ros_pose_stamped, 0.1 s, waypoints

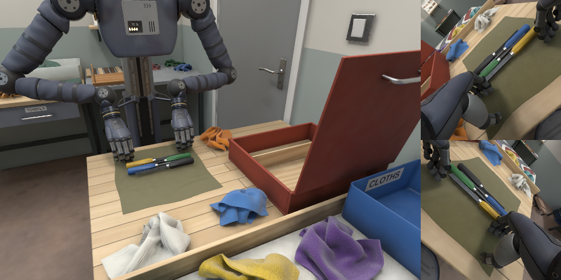R 297 -138 819, -2 0 -100, 98 18 -2, 46, tips 15 16 125, 21 77 126, 4 77 125, -13 78 122, -28 80 110. L 300 62 820, -2 0 -100, -99 17 2, 46, tips 15 -16 124, 21 -77 126, 4 -77 126, -13 -78 122, -27 -80 109. Base. Camera 1165 -195 1304, -81 37 -46, 41 91 1
right_pose: {position: {x: 0.2965, y: -0.1377, z: 0.8189}, orientation: {x: -0.640, y: -0.768, z: 0.008, w: 0.007}}
right_gripper: {position: 0.0460}
right_thumb: {thumb_x: 0.0147, thumb_y: 0.0163, thumb_z: 0.1248}
right_index: {index_x: 0.0210, index_y: 0.0775, index_z: 0.1257}
right_middle: {middle_x: 0.0036, middle_y: 0.0771, middle_z: 0.1255}
right_ring: {ring_x: -0.0126, ring_y: 0.0779, ring_z: 0.1218}
right_little: {little_x: -0.0277, little_y: 0.0800, little_z: 0.1096}
left_pose: {position: {x: 0.2997, y: 0.0624, z: 0.8199}, orientation: {x: 0.645, y: -0.764, z: -0.006, w: 0.005}}
left_gripper: {position: 0.0462}
left_thumb: {thumb_x: 0.0145, thumb_y: -0.0159, thumb_z: 0.1243}
left_index: {index_x: 0.0207, index_y: -0.0772, index_z: 0.1257}
left_middle: {middle_x: 0.0036, middle_y: -0.0769, middle_z: 0.1256}
left_ring: {ring_x: -0.0125, ring_y: -0.0778, ring_z: 0.1218}
left_little: {little_x: -0.0274, little_y: -0.0798, little_z: 0.1093}
base: {forward: 0.0000, left: 0.0000, turn_left: 0.000}

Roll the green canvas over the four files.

right_pose: {position: {x: 0.2970, y: -0.1373, z: 0.8173}, orientation: {x: -0.640, y: -0.768, z: 0.008, w: 0.007}}
right_gripper: {position: 0.0461}
right_thumb: {thumb_x: 0.0150, thumb_y: 0.0155, thumb_z: 0.1240}
right_index: {index_x: 0.0210, index_y: 0.0774, index_z: 0.1258}
right_middle: {middle_x: 0.0036, middle_y: 0.0770, middle_z: 0.1255}
right_little: {little_x: -0.0276, little_y: 0.0802, little_z: 0.1095}
left_pose: {position: {x: 0.2986, y: 0.0619, z: 0.8181}, orientation: {x: 0.647, y: -0.763, z: -0.005, w: 0.004}}
left_gripper: {position: 0.0465}
left_thumb: {thumb_x: 0.0147, thumb_y: -0.0159, thumb_z: 0.1246}
left_index: {index_x: 0.0216, index_y: -0.0776, index_z: 0.1257}
left_middle: {middle_x: 0.0036, middle_y: -0.0771, middle_z: 0.1257}
left_ring: {ring_x: -0.0126, ring_y: -0.0779, ring_z: 0.1218}
left_little: {little_x: -0.0276, little_y: -0.0797, little_z: 0.1096}
base: {forward: 0.0002, left: 0.0000, turn_left: 0.001}
